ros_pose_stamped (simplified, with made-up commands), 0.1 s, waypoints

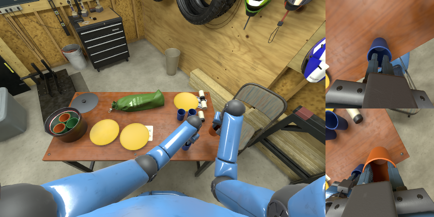R 479 -308 235, 14 -3 -99, -38 -93 -2, 37. L 451 -155 105, 0 0 -100, -73 -69 0, 13. Base. Head 0 54. Camera 103 0 927, 59 0 -81, 0 -100 0
right_pose: {position: {x: 0.4786, y: -0.3083, z: 0.2346}, orientation: {x: 0.979, y: -0.193, z: 0.072, w: 0.002}}
right_gripper: {position: 0.0371}
left_pose: {position: {x: 0.4514, y: -0.1548, z: 0.1046}, orientation: {x: 0.918, y: -0.396, z: -0.001, w: 0.001}}
left_gripper: {position: 0.0129}
base: {forward: 0.0000, left: 0.0000, turn_left: 0.000}
head: {pan: 0.000, tilt: 0.942}

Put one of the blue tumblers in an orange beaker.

right_pose: {position: {x: 0.4784, y: -0.3082, z: 0.2350}, orientation: {x: 0.979, y: -0.193, z: 0.072, w: 0.002}}
right_gripper: {position: 0.0400}
left_pose: {position: {x: 0.4517, y: -0.1548, z: 0.0807}, orientation: {x: 0.919, y: -0.395, z: -0.001, w: 0.000}}
left_gripper: {position: 0.0289}
base: {forward: 0.0001, left: 0.0001, turn_left: 0.000}
head: {pan: 0.007, tilt: 0.945}
